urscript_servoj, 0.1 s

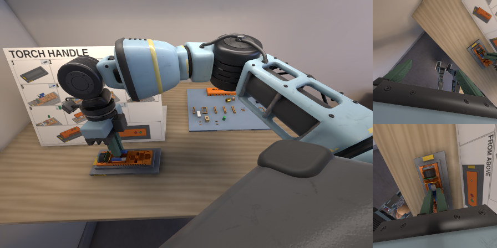R joints 129 14 -92 86 106 -86 13, 506 0 62, -17 11 -98, 83 -52 -21, 9. L joints 157 54 -91 103 114 -109 53, 469 289 265, 0 0 -100, 0 -100 0, 110. Torso joints 271. Base. Head -34 48. Camera 219 -44 409, 55 -38 -74, -56 -83 0
servoj([2.2598, 0.2472, -1.6112, 1.4963, 1.8429, -1.5041, 0.2340]) # right
rq_move(234) # right
servoj([2.7321, 0.9354, -1.5829, 1.7962, 1.9971, -1.9039, 0.9320]) # left
rq_move(0) # left
set_torso([0.271])
set_base([0.000, 0.000, 0.0000])
set_head([-0.5994, 0.8401])

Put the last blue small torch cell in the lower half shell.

servoj([2.2565, 0.2473, -1.6127, 1.4967, 1.8398, -1.5015, 0.2339]) # right
rq_move(255) # right
